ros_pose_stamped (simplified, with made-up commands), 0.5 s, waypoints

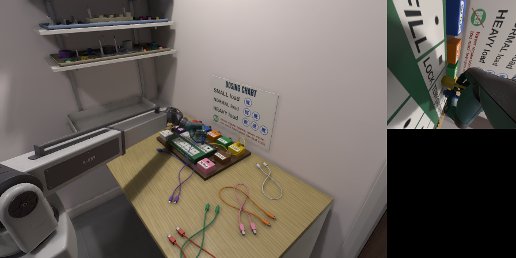R 818 107 70, -22 -81 -55, 97 -25 -3, 0, tips 17 37 104, 19 59 103, 7 33 70, -8 29 64, -17 31 56. Base. Camera 123 -552 693, 60 63 -49, 71 -70 -3
pose: {position: {x: 0.8177, y: 0.1071, z: 0.0699}, orientation: {x: 0.692, y: 0.543, z: -0.384, w: 0.282}}
gripper: {position: 0.0000}
thumb: {thumb_x: 0.0173, thumb_y: 0.0370, thumb_z: 0.1041}
index: {index_x: 0.0189, index_y: 0.0592, index_z: 0.1030}
middle: {middle_x: 0.0071, middle_y: 0.0328, middle_z: 0.0702}
ring: {ring_x: -0.0075, ring_y: 0.0289, ring_z: 0.0638}
little: {little_x: -0.0169, little_y: 0.0308, little_z: 0.0564}
base: {forward: 0.0000, left: 0.0000, turn_left: 0.000}

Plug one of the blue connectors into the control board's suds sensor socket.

pose: {position: {x: 0.8164, y: 0.1074, z: 0.0558}, orientation: {x: 0.691, y: 0.543, z: -0.385, w: 0.281}}
thumb: {thumb_x: 0.0229, thumb_y: 0.0666, thumb_z: 0.0765}
index: {index_x: 0.0270, index_y: 0.0301, index_z: 0.0743}
middle: {middle_x: 0.0071, middle_y: 0.0324, middle_z: 0.0709}
ring: {ring_x: -0.0080, ring_y: 0.0285, ring_z: 0.0634}
little: {little_x: -0.0161, little_y: 0.0311, little_z: 0.0578}
base: {forward: -0.0004, left: -0.0002, turn_left: 0.000}
